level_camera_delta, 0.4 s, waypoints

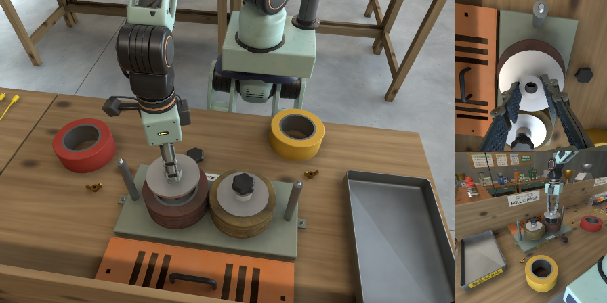R -115 551 408, 0 100 -1, -24 1 97, 36. Base. Camera 729, 1 77 63, 100 -1 0

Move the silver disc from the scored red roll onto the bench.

R484489550500500500489 B500500500
